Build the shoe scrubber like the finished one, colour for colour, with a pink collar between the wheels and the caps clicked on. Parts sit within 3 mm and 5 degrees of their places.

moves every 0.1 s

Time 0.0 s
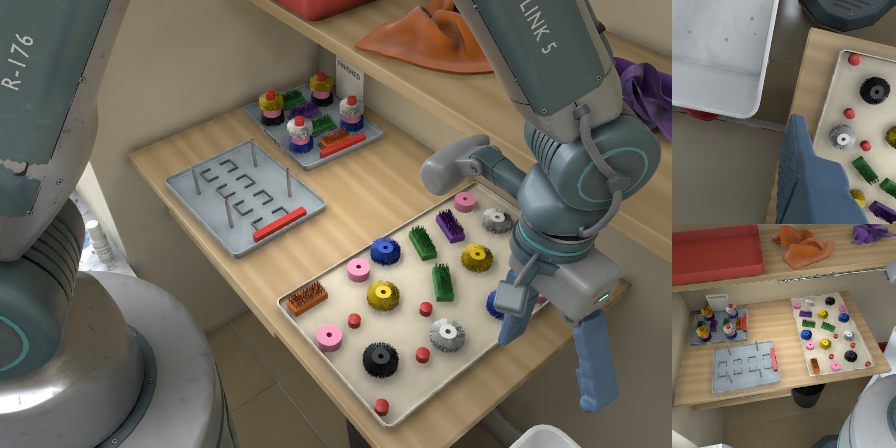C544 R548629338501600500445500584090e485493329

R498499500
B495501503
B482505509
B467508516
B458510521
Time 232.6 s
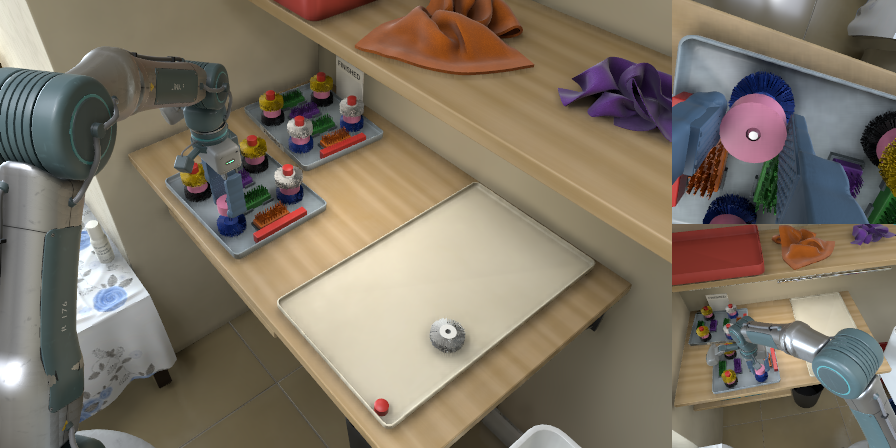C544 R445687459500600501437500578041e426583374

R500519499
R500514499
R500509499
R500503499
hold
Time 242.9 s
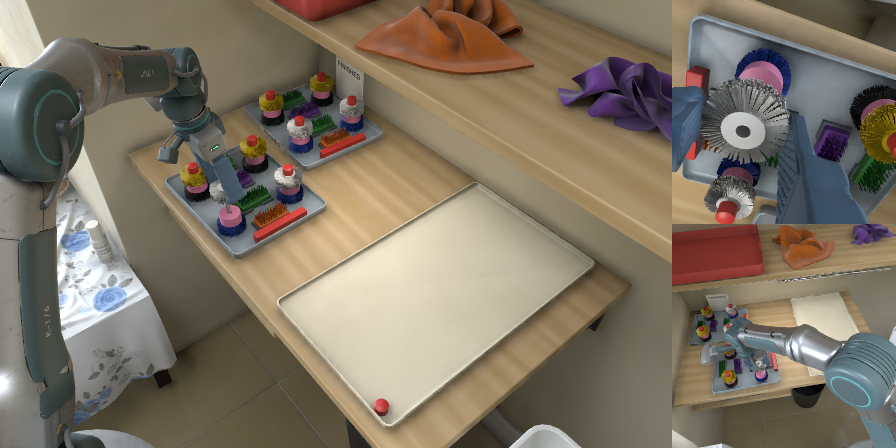C544 R445678461513598511437499578054e421577367

R500503499500500499500
R500507498
R499509498
R500510498
R500514499501500500500
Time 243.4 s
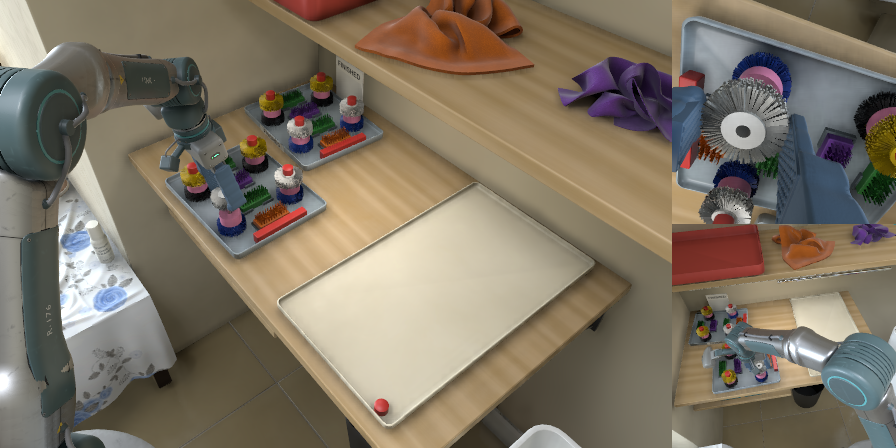C544 R445683461514598511437500577054e421578368

R500517499
R500514499
R500510498
hold
hold
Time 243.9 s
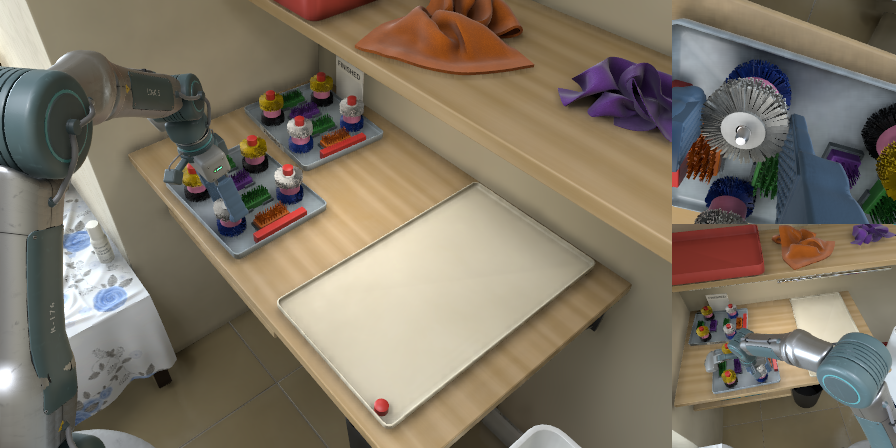C544 R445689461514598512437500577054e422580370

R500499499
hold
R499499499500500500510
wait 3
R500498499
R500498500
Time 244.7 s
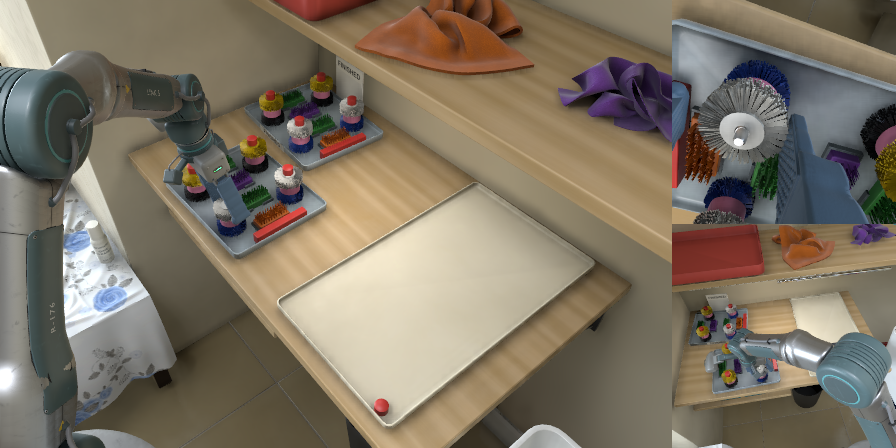C544 R444689461514598512437500577064e422580371

R499498500
hold
hold
hold
R500489499
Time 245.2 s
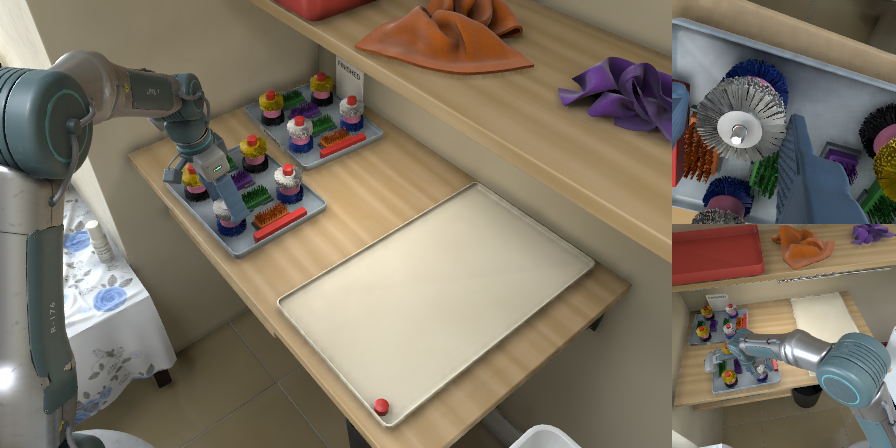C544 R444688461514598512437500577064e422580371

R500478499
R502462495
R507453488
R519467472500500501500
R531490457499500502461
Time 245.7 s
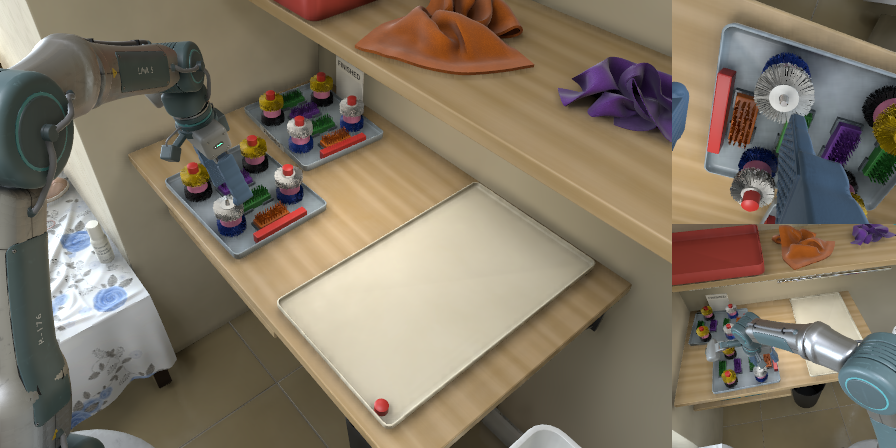C544 R450672453513598512437499577064e422574361

R538505449
R537509448498501502500
R536510448498501502500
R537510448498500502500
R537510447498500503500
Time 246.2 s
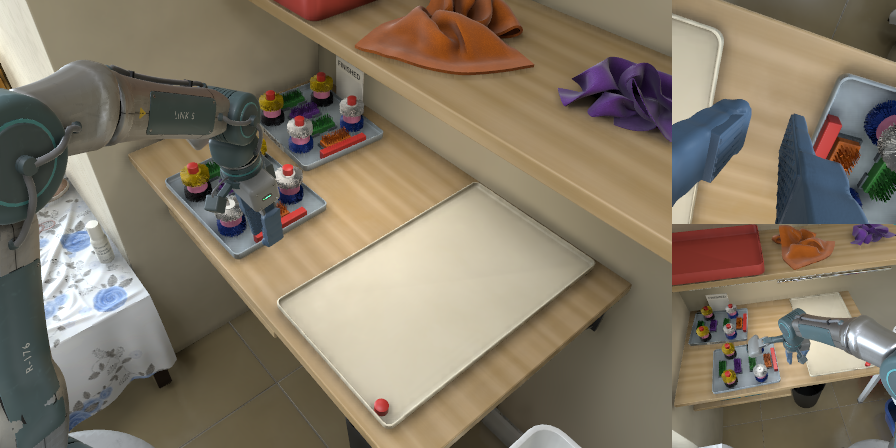C544 R470677426509599510437498578025e426569345

R537510448498501503500
R537510448498501502500
R537510448498500502500
R537509448498500502500
R537509448498501502500
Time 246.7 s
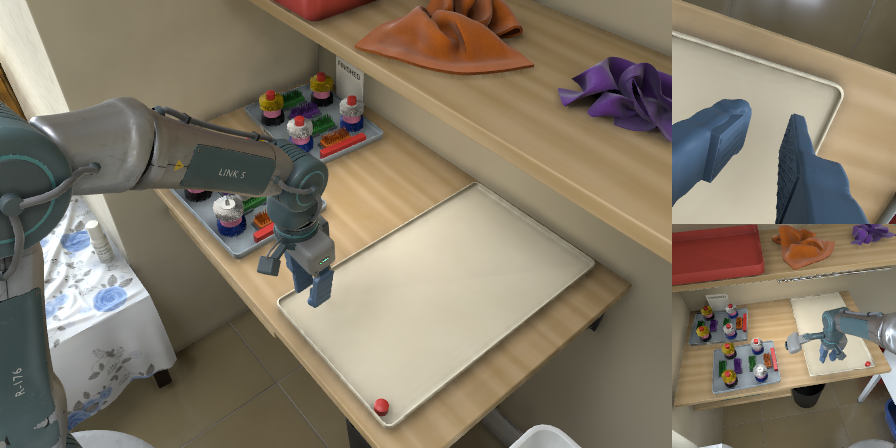C544 R488683401504600508437496578025e431567336

R537510448498501502500
R537510448498500502500
R537510449498500502500
R536510450498501502500
R532509455498501501500
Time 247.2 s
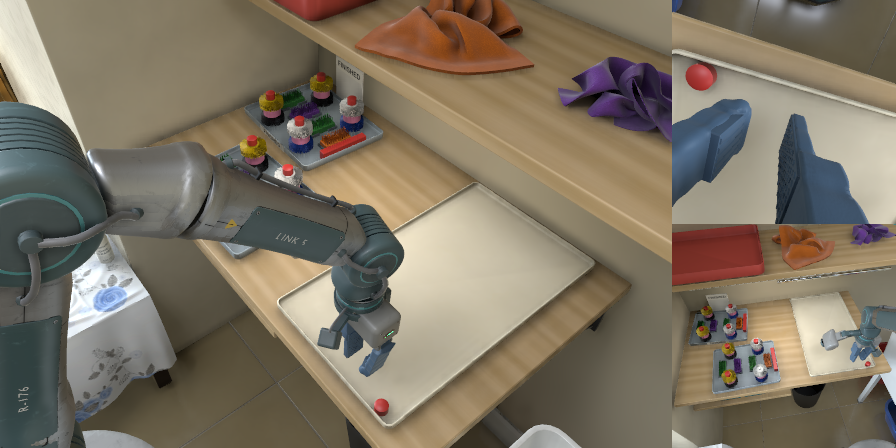C544 R509689371498600506439494579025e441568331

R526507463498500501500
R518504474
R512502484
R505501493
hold
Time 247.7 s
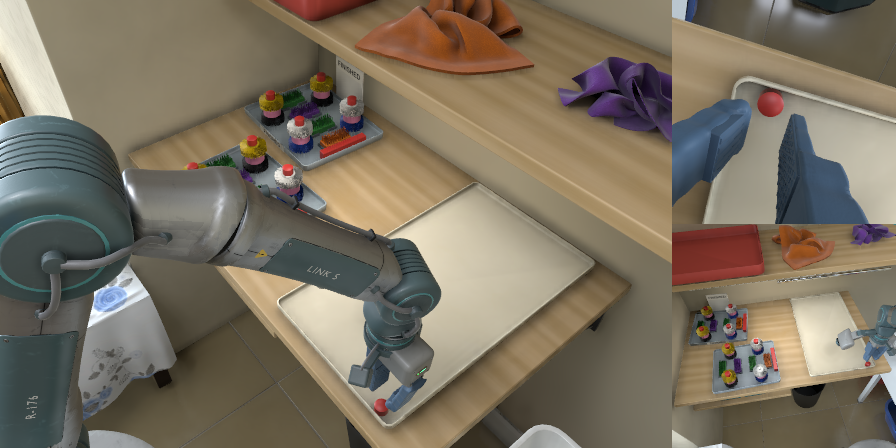C544 R516691360497600505438494579025e447570329

R499499500
hold
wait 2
R499499501
R498499501
hold
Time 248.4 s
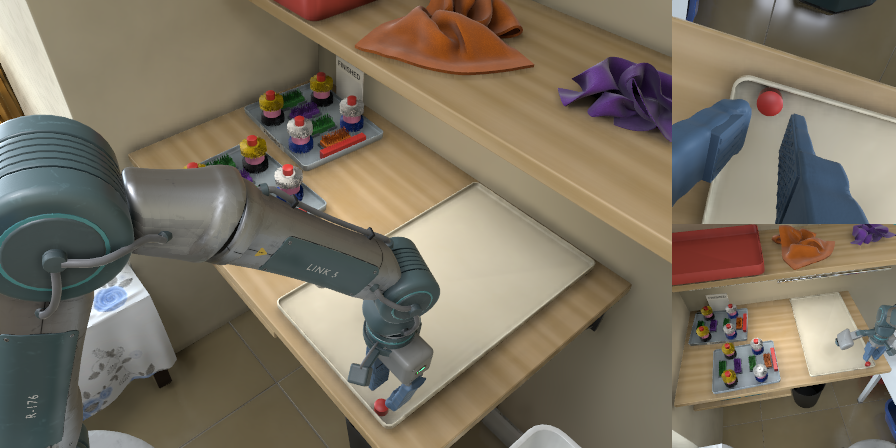C544 R516691361498600505438495579025e447570329

R499499500
hold
hold
R498510500
R498521501
R499521501
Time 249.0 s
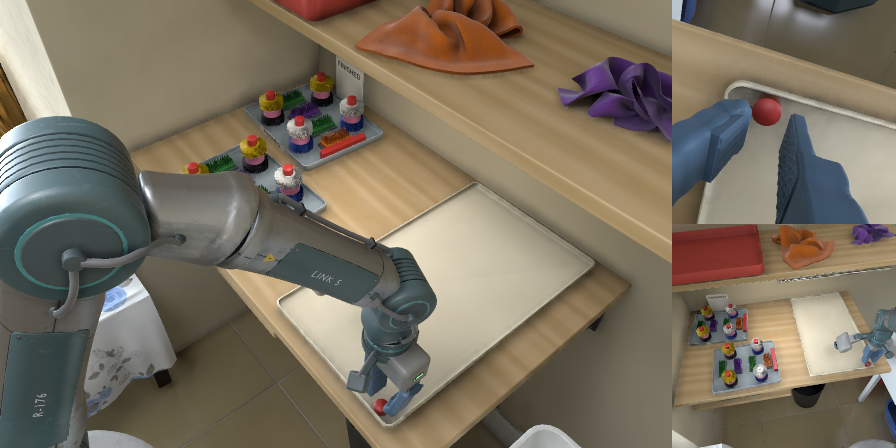C544 R516697361497600505438495579025e449571330

R500514500
R499509499
R499506499
R499503499
hold
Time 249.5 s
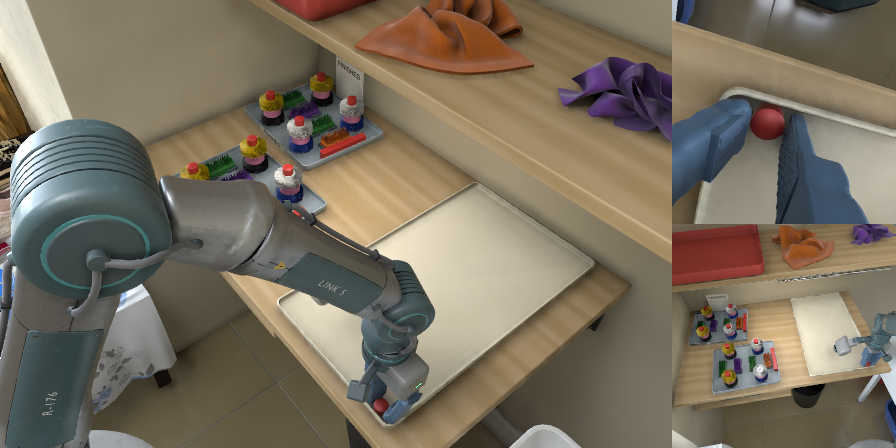C544 R516701361498600505438495579025e452573331

hold
R499499500500500500475
hold
hold
hold
hold
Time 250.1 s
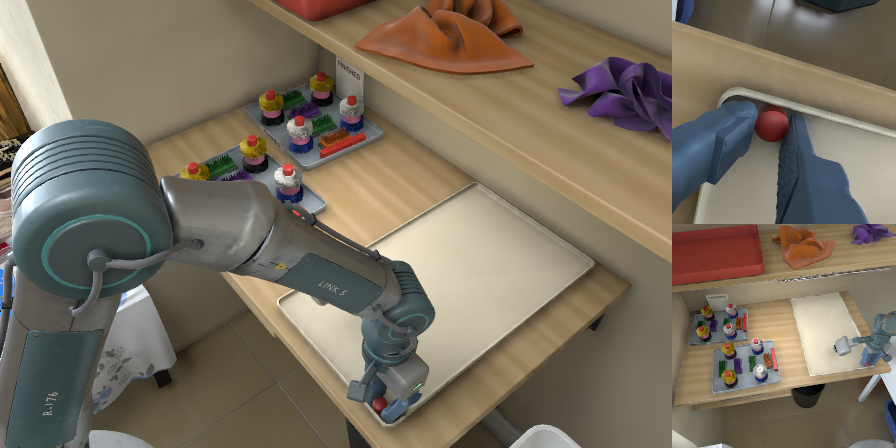C544 R516701361498600505438495579021e452573331

hold
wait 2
R499488500
R498477502
R491463510
R484455521
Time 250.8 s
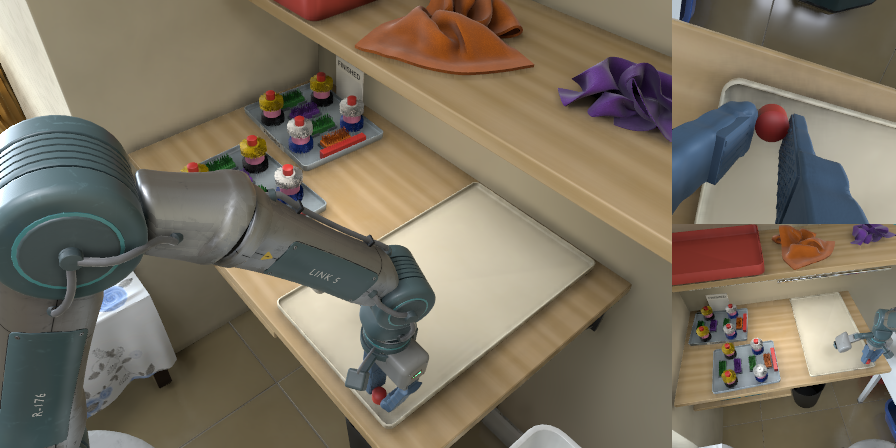C544 R515693363498600505439495579021e447570330

R474462535
R466476546
R462489553
R461495554
R461498554501500502500
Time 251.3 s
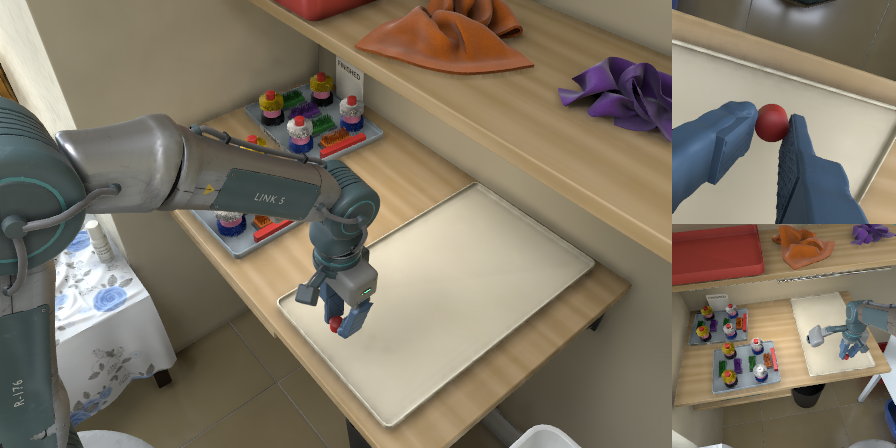C544 R500681384498600504439496579021e435567333

R460498554502499502500
R460499554
R460498554
R460498554501500502500
R460498554
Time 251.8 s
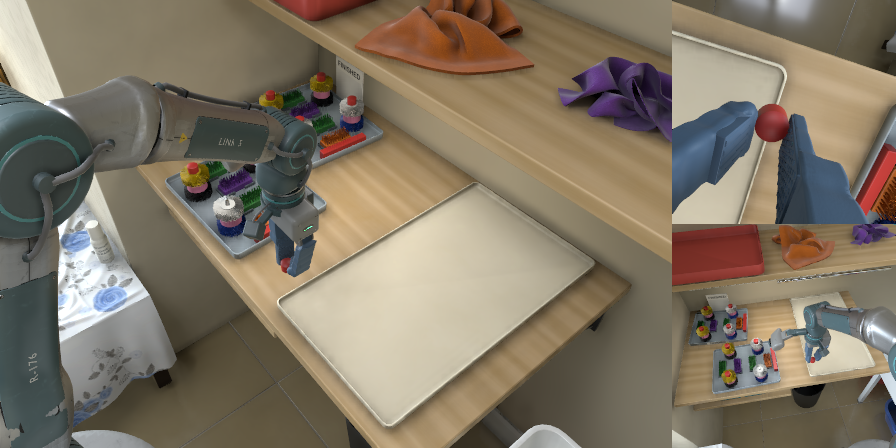C544 R479680413497600505438495578021e433569344

R461499554502499502500
R461499553
R461498553
R462498552
R466499547
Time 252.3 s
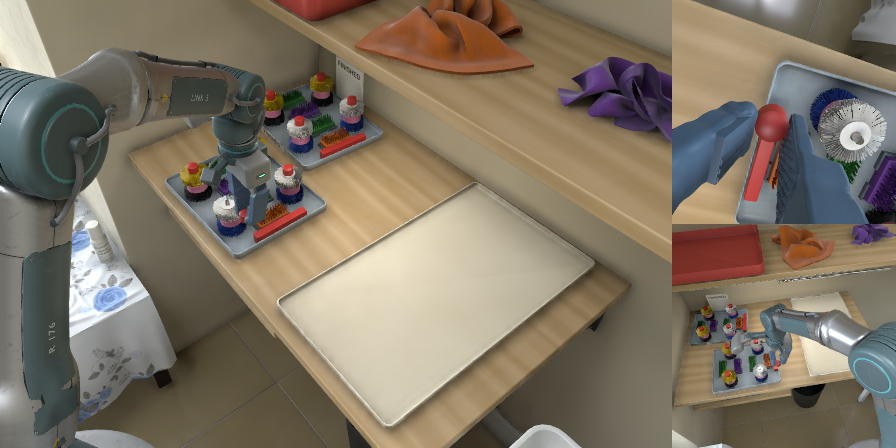C544 R457679445495600505437493578021e430575360

R471499539502500501500
R480499527
R488499516
R495499507501499501500
R498499502
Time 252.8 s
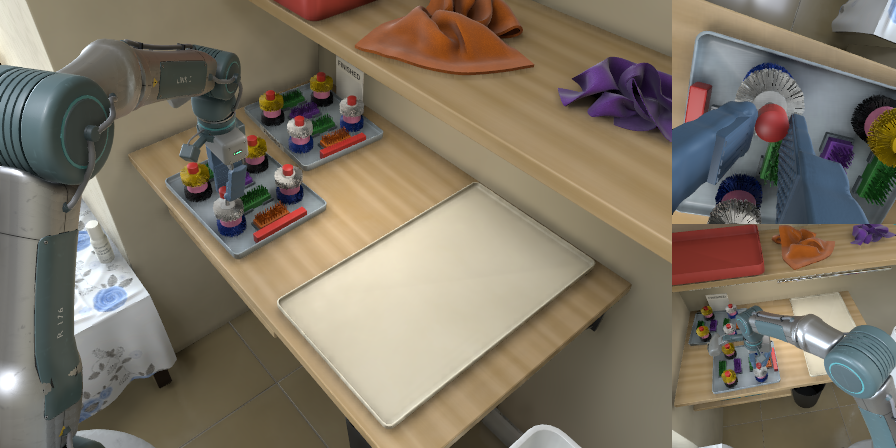C544 R448679458494600507437491577021e428580369

hold
hold
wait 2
R501499498
R501499497
hold
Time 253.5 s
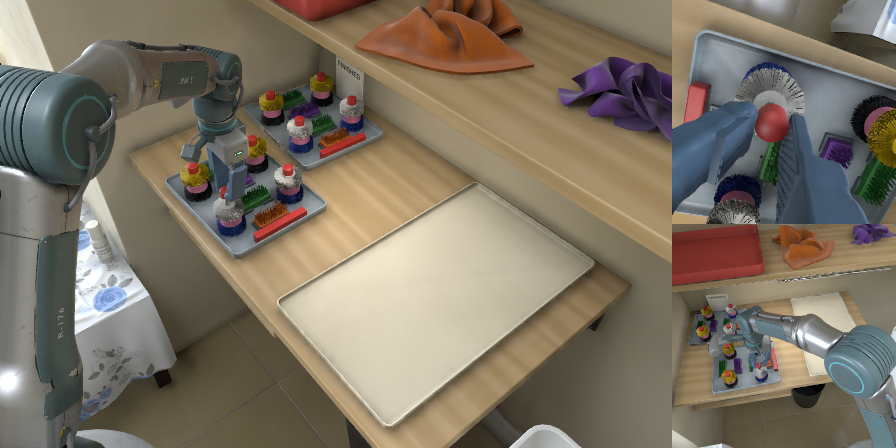C544 R448679458494600507437491577021e428580369

hold
hold
R500502499500500499500
R500506499
R500509499
R500510498
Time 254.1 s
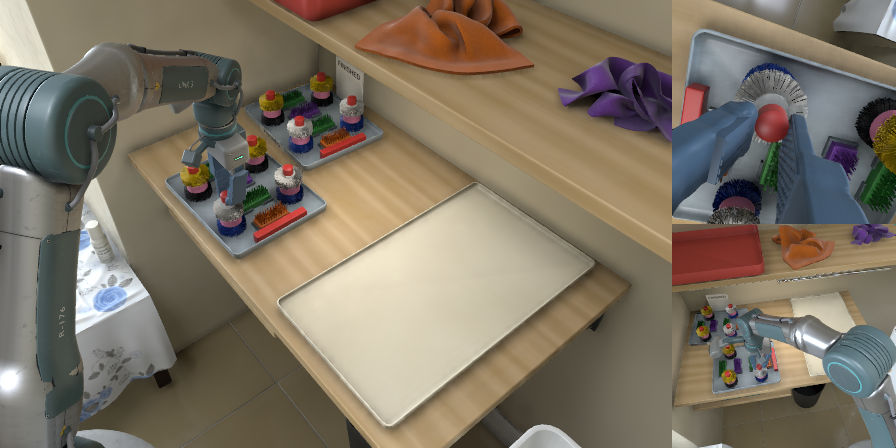C544 R448682458495600507437492577021e428580370

R500508498
R500506499
R500506499
R500509499
R499512499
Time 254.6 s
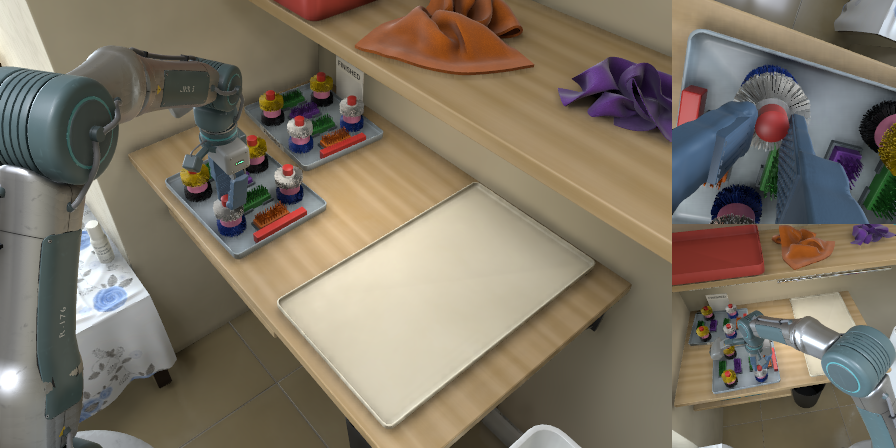C544 R448684458495600507437492577021e428581371

R499514499
hold
hold
R500505499
R500498499
R500497499
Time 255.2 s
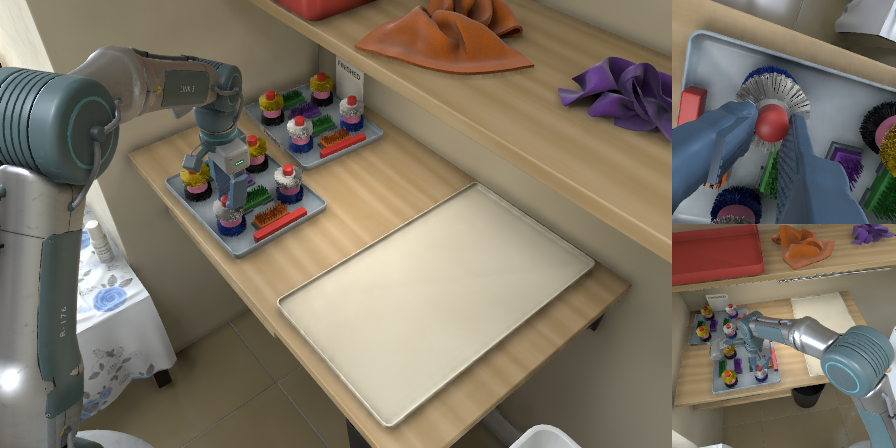C544 R448684458495600506437492577021e428581371

hold
R500496499
hold
R500496499500500500510
hold
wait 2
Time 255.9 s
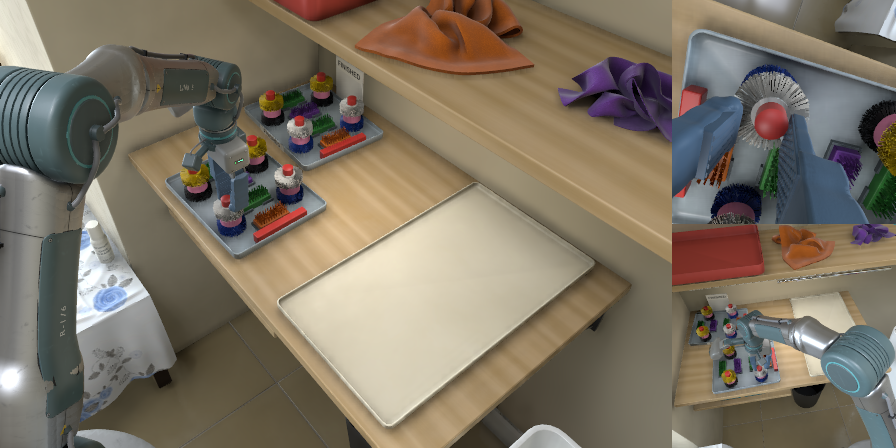C544 R448684458495600506437492577031e428581370

hold
R499499499
R499499500
R499499500
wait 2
R499490498
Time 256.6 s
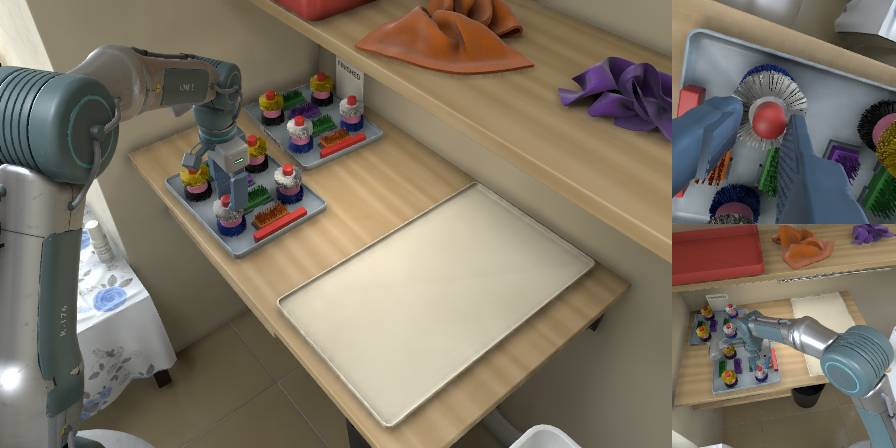C544 R447684459495600506437492577031e428581371

R499479496
R496465486
R493457473500500499500
R490458459499500499500
R487466449498500498540
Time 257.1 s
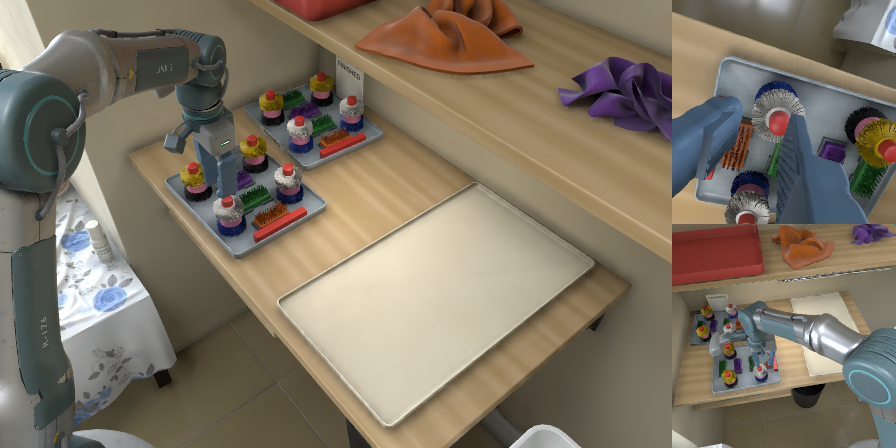C544 R445669451496600507437492577031e424573357

R486474444497500498540
R486478443497500498540
R488483448497500498540
R490486457497500498538
R493490470
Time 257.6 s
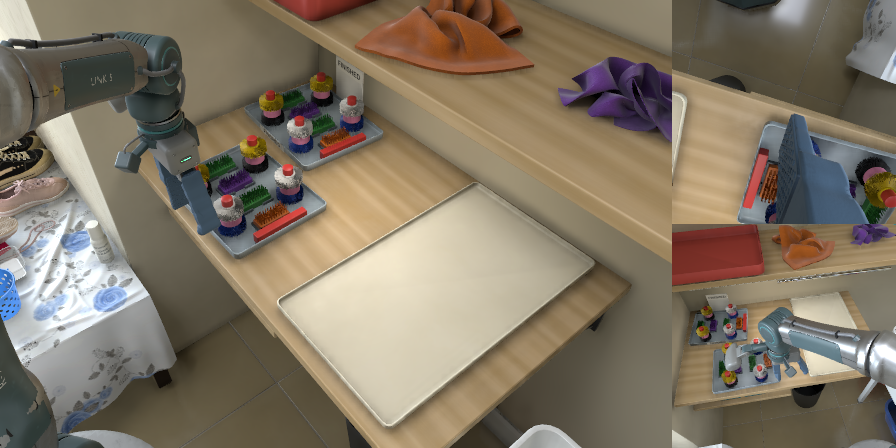C544 R438656422500600503436498577086e416565332

R496494481498500500500
R498497491
hold
hold
hold
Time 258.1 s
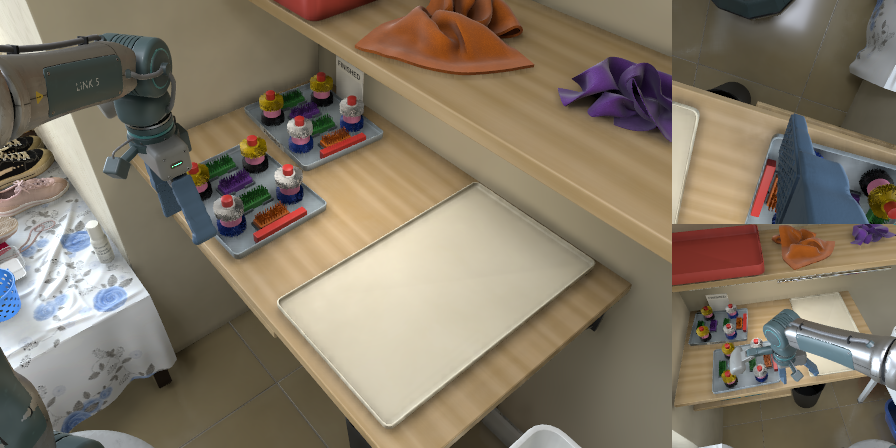C544 R437655417500600501436499577090e415564328

hold
hold
hold
hold
hold
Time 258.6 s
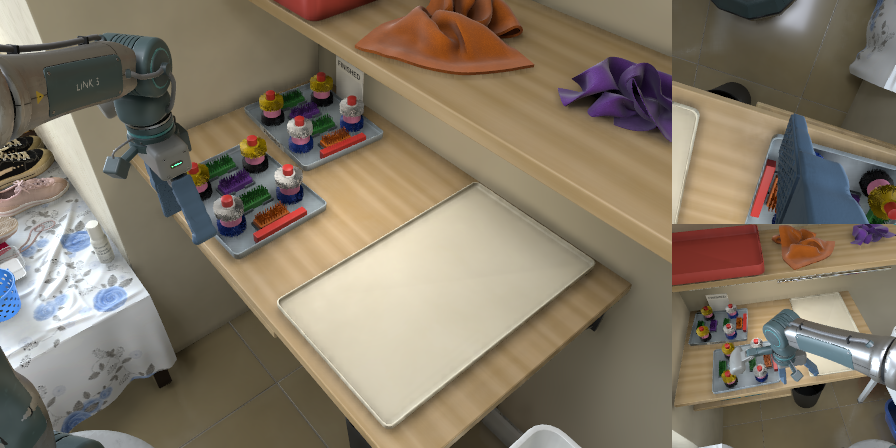C544 R436655417500600501436500577090e415564328

hold
hold
hold
hold
hold
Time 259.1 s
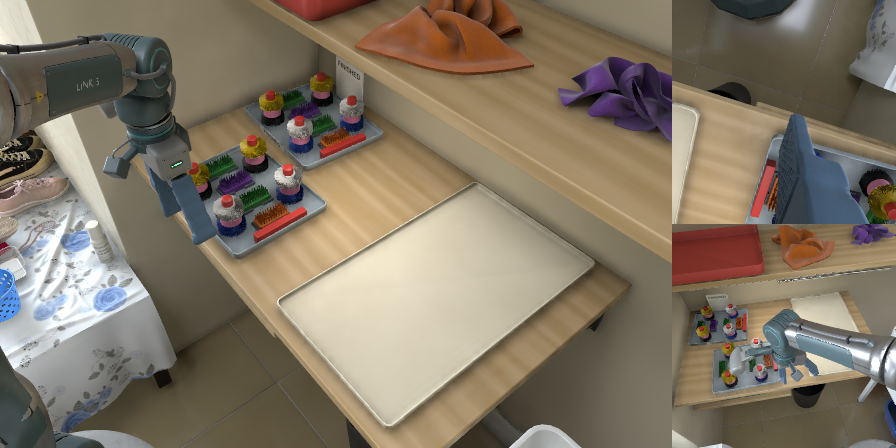C544 R436655417500600501436500577090e415564328

done
